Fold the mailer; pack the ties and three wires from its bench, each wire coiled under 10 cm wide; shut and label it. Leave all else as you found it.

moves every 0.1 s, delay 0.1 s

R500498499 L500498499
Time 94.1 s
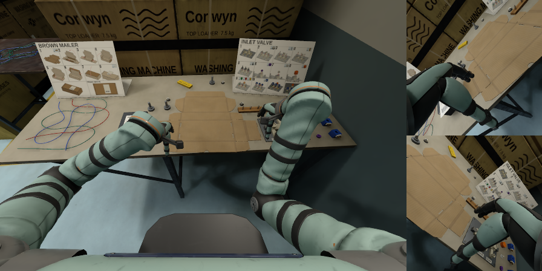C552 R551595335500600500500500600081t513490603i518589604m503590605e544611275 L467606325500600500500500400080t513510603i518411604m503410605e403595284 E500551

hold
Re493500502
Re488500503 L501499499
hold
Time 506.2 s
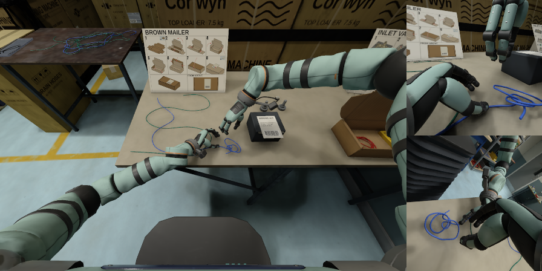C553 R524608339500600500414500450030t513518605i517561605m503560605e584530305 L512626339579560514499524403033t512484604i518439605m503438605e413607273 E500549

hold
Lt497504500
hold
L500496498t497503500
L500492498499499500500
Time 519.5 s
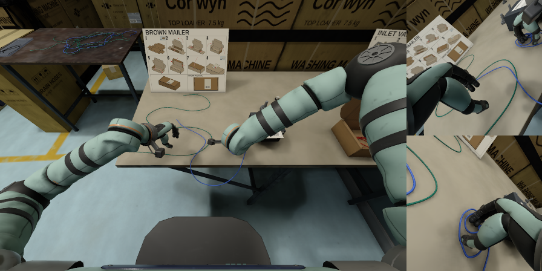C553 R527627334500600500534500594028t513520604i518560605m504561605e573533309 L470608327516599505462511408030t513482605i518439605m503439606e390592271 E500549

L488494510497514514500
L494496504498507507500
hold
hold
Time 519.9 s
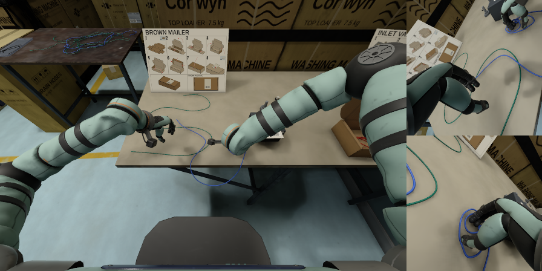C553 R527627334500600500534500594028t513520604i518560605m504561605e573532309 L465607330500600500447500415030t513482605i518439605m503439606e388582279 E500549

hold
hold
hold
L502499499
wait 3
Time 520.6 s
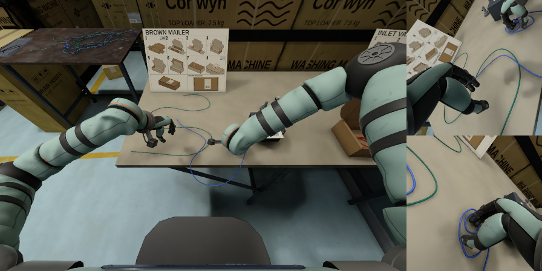C553 R527627334500600500534500594028t513520604i518560605m504561605e573533309 L465607330500600500447500415030t513482605i518439605m503439606e388582279 E500549

Lt500501500i500498500
Lt500507501i499492502m500508495
Lt500517501i498482501m501521480
Lt500523499i496476498m501522468
Lt500522498i496480497m502514467
Lm501505479
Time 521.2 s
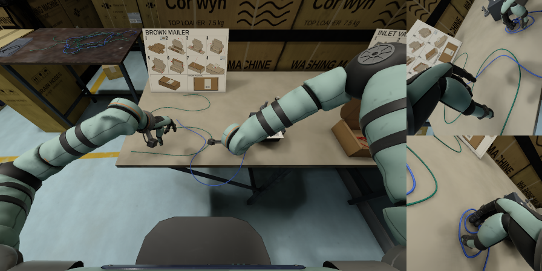C553 R527627334500600500534500594028t513520604i518560605m504561605e573533309 L465607330500600500447500415047t513500605i515419606m505461581e388582279 E500549

Lm500501488
Lm500501494
hold
L503499502t500492500i500505501
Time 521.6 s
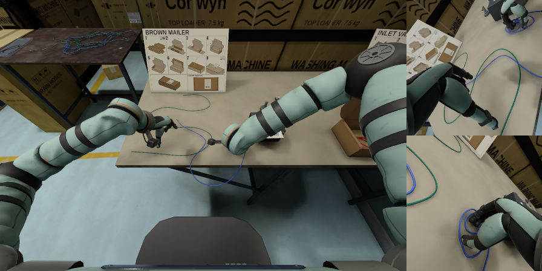C553 R527627334500600500534500594028t513520604i518560605m504561605e573533309 L465607330500600500447500415060t513510603i513411604m505463563e388582279 E500549

L508501506t500488497i500510499
L512502509500501500500t500485490i500511495
L513502510t500487487i500512488
L512503510t500490490i500511488
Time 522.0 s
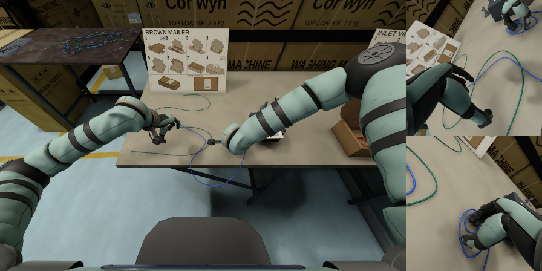C553 R527627334500600500534500594028t513520604i518560605m504561605e573533309 L469608334500600499447499416039t513496599i513423602m505464563e391582282 E500549

L512502510501501500500t500489495i500510492
L512502510t501489498i501510497
L512502510500501500500t501489499i501509499
L512502510500501500500t500496499i500502499
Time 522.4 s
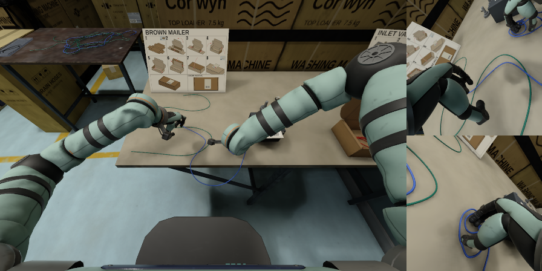C553 R527627334500600500534500594028t513520604i518560605m504561605e573532309 L474610339500600500446499416020t513483591i513436592m505464563e397584285 E500549

L513503510t500500499i500501499m500500498
L512503510501501500500t500503500i501504500m500499500
L512502510t500501500
L512502509t500497500m500500501
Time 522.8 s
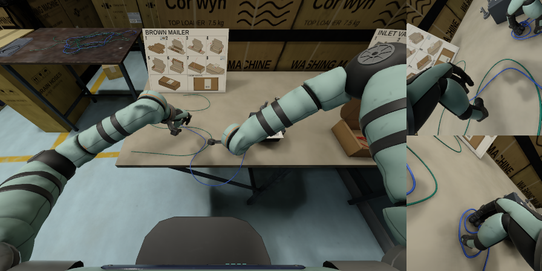C553 R527627334500600500534500594028t513520604i518560605m504561605e573532309 L479611343499600500444499417017t514481590i514441591m505463562e402585289 E500549

L512502509t501496500i500502500
L512503510500501500500t500499500
L511504509t500498499i500504499m500500498
L511506508501501500500t500499500i499500500m501500500
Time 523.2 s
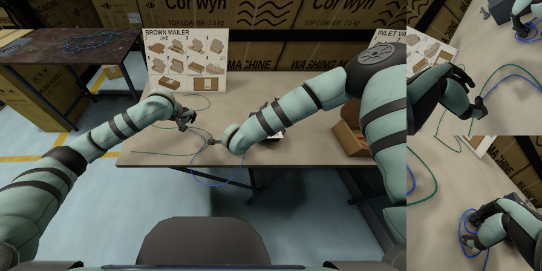C553 R527627334500600500534500594028t513520604i518560605m504561605e573532309 L484613348499600499443499418012t514479590i515443591m505464562e408585292 E500549

L511508507t500499500i500502500m500500499
L509510505i500499501m500500501
L507512502500501499500
L505514500
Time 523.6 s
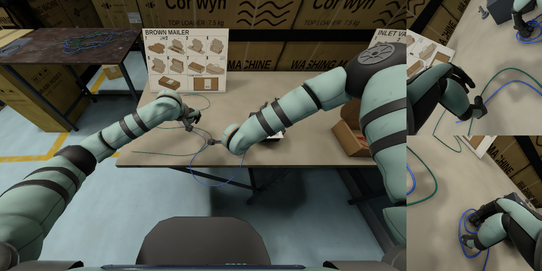C553 R527627334500600500534500594028t513520604i518560605m504561605e573532309 L488618351499600500443499418011t514477590i515445592m505464562e413587293 E500549

L505514499500501500500
L504514499
L502515499
L500515499
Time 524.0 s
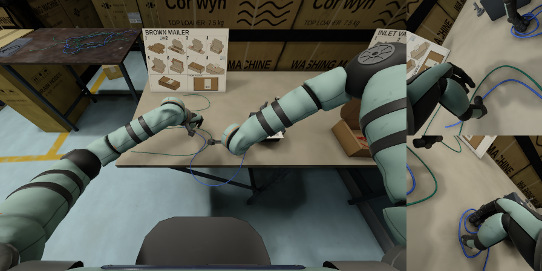C553 R527627334500600500534500594028t513520604i518560605m504561605e573532309 L490625351500600499442499419011t514478590i515444592m505464562e415590292 E500549

L500514499
L500511499501500500500
hold
hold
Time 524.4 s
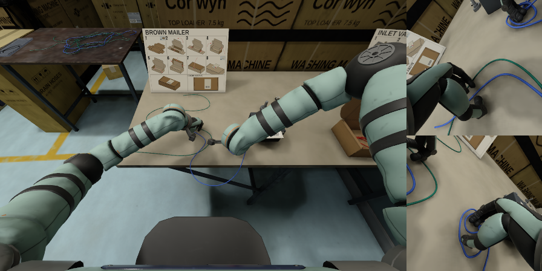C553 R527627334500600500534500594028t513520604i518560605m504561605e573532309 L490631351500600500442500419011t514478590i515444592m505464562e416592290 E500549

hold
Lt501495500i501505500
hold
Li500505500
Li500505500
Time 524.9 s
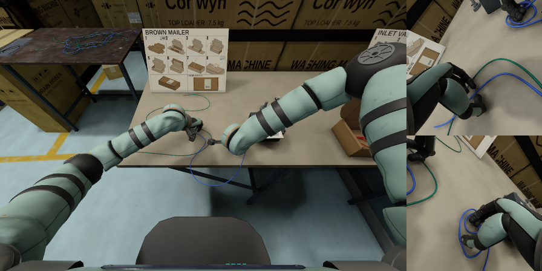C553 R527627334500600500534500594028t513520604i518560605m504561605e573532309 L490631351500600500442500419005t515474590i515448592m505464562e416593290 E500549

Lt500499500i500505500
Lt500499500i501505500
Lt500498500i501505500
Lt500497500i501505499
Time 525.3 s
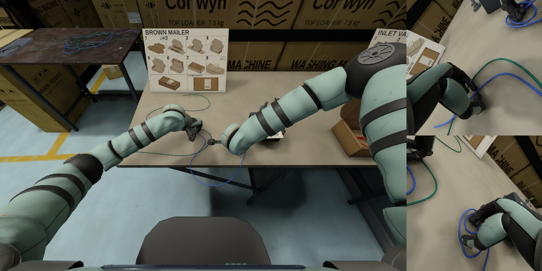C553 R527627334500600500534500594028t513520604i518560605m504561605e573532309 L490631351500600500442500419001t515472590i516453592m505464562e416593290 E500549

Lt500496500
Lt500496500i501505499
Lt500496500
Lt500496500i500505498
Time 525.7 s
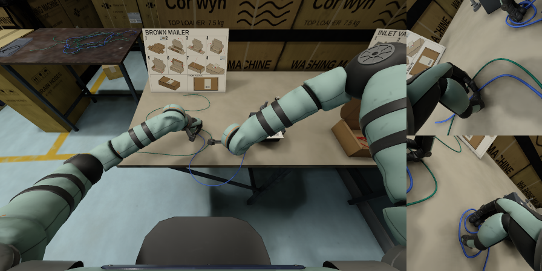C553 R527627334500600500534500594028t513520604i518560605m504561605e573532309 L490631351500600500442500419000t515469591i517457592m505464562e416593290 E500549

Lt500499499i500502498
Lt500496498i500504497m500500499
Lt500495497i501505496m500500497
hold
Lm500500497
L500498499m500500497
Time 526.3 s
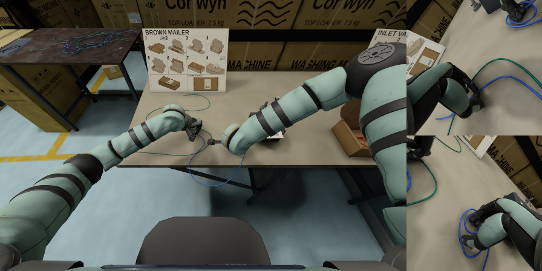C553 R527627334500600500534500594028t513520604i518560605m504561605e573532309 L490631351500600500442500419000t515469591i516457592m505463560e416593290 E500549

L500495499
L500491499m500500497
L498487499
L494486500m500500498
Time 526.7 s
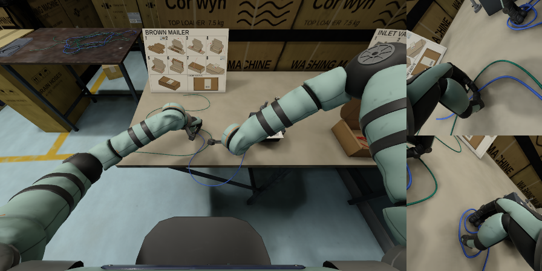C553 R527627334500600500534500594028t513520604i518560605m504561605e573532309 L490629351500600500442500419000t515469591i516457592m505463556e416592291 E500549

L484489506501500500500m500499498
L474493513502500500500
L470496516502500500500
L470496517502500500500
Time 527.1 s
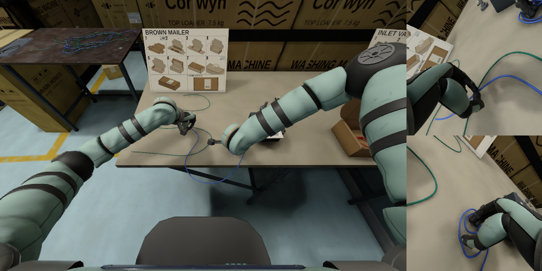C553 R527627334500600500534500594028t513520604i518560605m504561605e573532309 L481625355500600502442501419000t515469591i516457592m505462554e411589290 E500549

L470496517502500500500
L470496516503499500500
L470496516503499500500
L470497516502500500500
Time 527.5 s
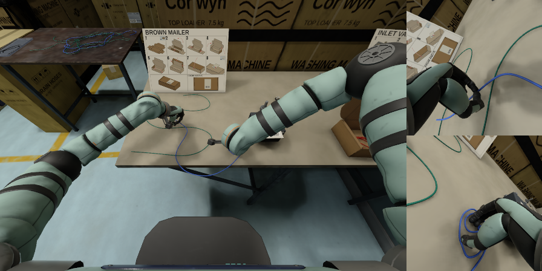C553 R527627334500600500534500594028t513520604i518560605m504561605e573532309 L468624363500600505442504419000t515469591i516457592m505462554e405586289 E500549

L470498516502500500500
L470499516503500500500
L470500516503499501500
L470500516503499501500
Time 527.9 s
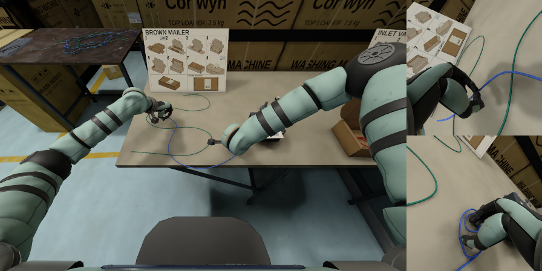C553 R527627334500600500534500594028t513520604i518560605m504561605e573532309 L455624371500600509442507419000t515469591i516457592m505462554e400584288 E500549

L470500516503500500500
L470501516
L470501516502499500500
L472500514503499500500
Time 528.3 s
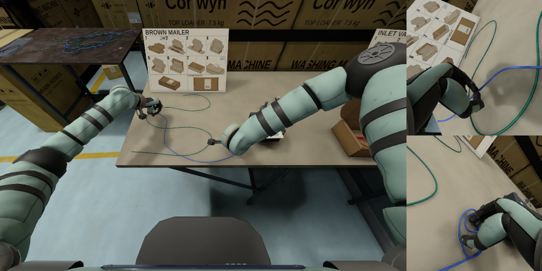C553 R527627334500600500534500594028t513520604i518560605m504561605e573532309 L441625379500599511442510419000t515469591i516457592m505462554e398582288 E500549

L484499508
L495499502501500501500
hold
hold
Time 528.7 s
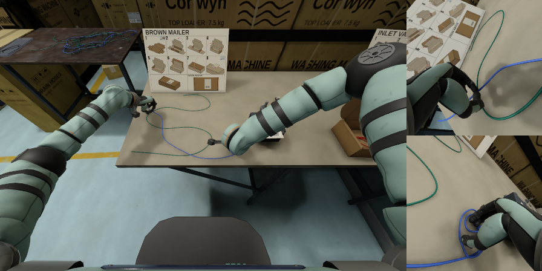C553 R527627334500600500534500594028t513520604i517560605m504561605e573532309 L435625382500599514443511419000t515469591i516457592m505462554e398581288 E500549

hold
hold
R500499499500477500500i500501500 L501498499
R500499499500454500500t500496501i500503501m500502501e537500489
R502500499500446500500t500493500i500505500m500505500
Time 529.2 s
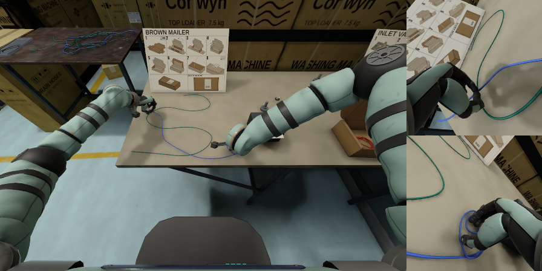C553 R527627334501600500511500599028t513520604i517561605m504561605e577533308 L435625382500599514443511419000t515469591i516457592m505462554e399581288 E500549

R502500499500444501500t500492500i500505500m500505500e531491486
R502500498499444501500t500492500i501505500m500505500
R501500498499444500500t499493500i501504500
R501500499500444500500t499493500m499504500
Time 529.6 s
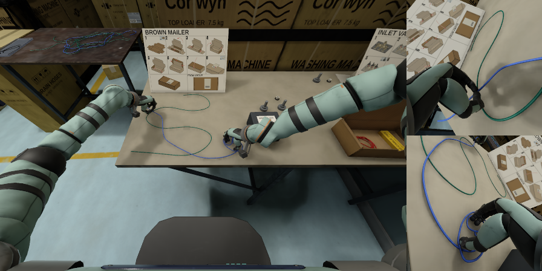C553 R527627334500600500434500575038t514515604i517566605m504565605e589529303 L435625382500599514443511419000t515469591i516457592m505462554e398581289 E500549

R501500499500444500500 L501499499
R502500499499444500500t499494501m499504501 L505498496499500500500
R502500499499444499500e479511511 L509498493
R502500499499445499500t498495501 L511499492498500500500
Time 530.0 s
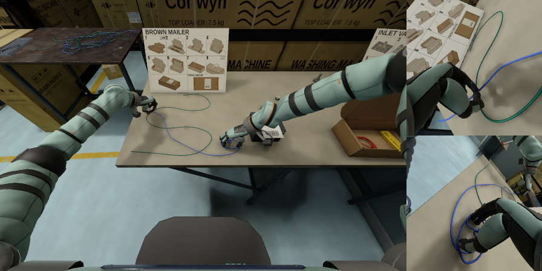C553 R527627334500600501400500500043t513512604i518568605m503567605e585527304 L437625381500599513443511419000t515469591i516457592m505462554e398581288 E500549

R502500499499445499500 L511499492
R501500499499444499500i501500501e467524513 L512498493498499500500t501495498
R500500500500444499500m500502501 L511499493498499500500
R500500500500445499500 L511499492
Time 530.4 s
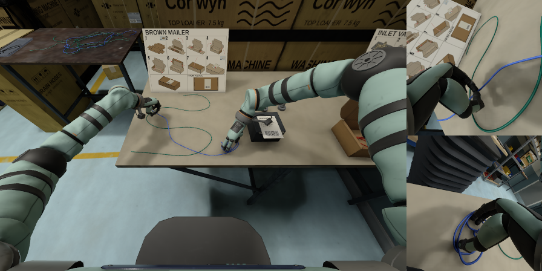C553 R527627334500600500433500426043t512511605i518567606m503567605e574534309 L441625378499599510444508418000t515469591i516457592m505462554e398582288 E500549

R500500499500445499500e459516507 L511499492498500499500
R500500499500445499500t499497499 L511498492
R500500499500444499500m500503500e464507501 L512498492498500500500
R501500500500444499500t500497499i501501499 L512498492
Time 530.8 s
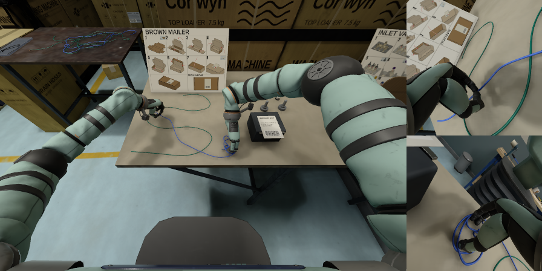C553 R527627334499600500510500400043t512511605i518566606m503566606e558539311 L446626375500600508444507418000t515469591i516457592m505462554e399582288 E500549

R501500500501445499500 L512499492498499500500
R501500499501445499500t500498500i500501499 L512499492
R501499499500444499500e486487497 L512498493498500500500
R500499499500444499500i500501500 L512499493498500500500
